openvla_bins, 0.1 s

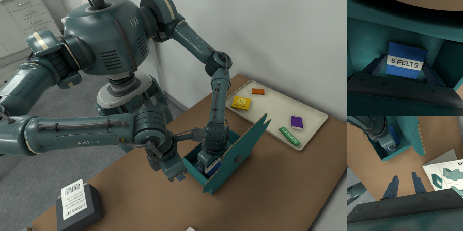R 10 152 488, 26 62 74, 42 62 -67, 36. L 152 194 698, 11 66 74, -77 53 -36, 97. Base. Camera 1459, -11 -66 -74

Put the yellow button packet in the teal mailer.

128 128 128 128 128 128 83 127 119 118 128 128 128 226 128 128 128
